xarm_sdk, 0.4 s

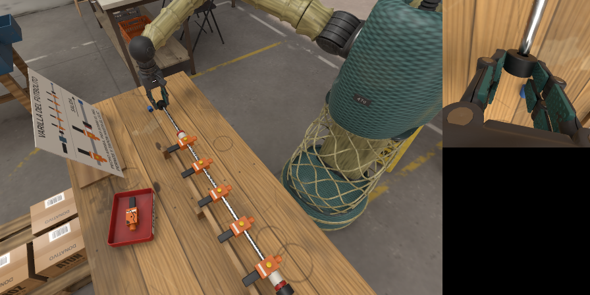R 703 -599 88, 0 0 -100, 98 -19 0, 38. Base. Camera 983 158 734, -38 -48 -79, -75 66 -4
arm.set_servo_cartesian([703.0, -598.9, 88.3, -179.8, -0.1, 79.1])
arm.set_gripper_position(291)
base.move(0.0, 0.0, 0.0)

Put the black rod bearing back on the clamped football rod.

arm.set_servo_cartesian([707.0, -573.1, 90.6, -179.8, 0.2, 79.6])
arm.set_gripper_position(220)
